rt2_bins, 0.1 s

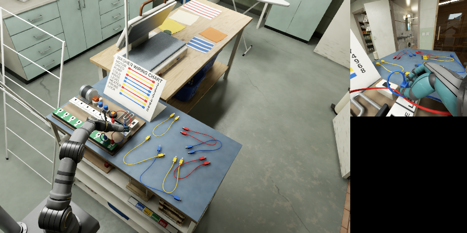R 658 145 985, 75 5 -66, 11 -99 5, 12, tips 13 27 104, 18 52 105, 3 51 105. Base. Camera -72 -502 2156, 62 29 -73, 53 -84 12

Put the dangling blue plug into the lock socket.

0 128 128 127 128 128 128 255 128 128 128 128 128 128 128 128 128 128 128 128
